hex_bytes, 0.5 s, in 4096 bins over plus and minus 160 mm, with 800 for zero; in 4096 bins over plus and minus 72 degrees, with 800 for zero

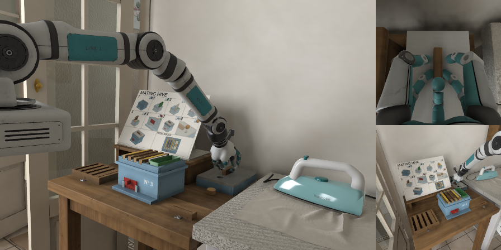R 189 360 1208, 32 82 47, 12 46 -88, 34, tips 0 -38 146, 37 -12 147, 10 11 147, 12 -17 93, -15 -7 148. Base. Camera 1227, 1 15 99, 100 -5 0

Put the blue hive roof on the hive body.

82B7BA784800800800E1180080080080080080080081080580080080081080B7F4800800800
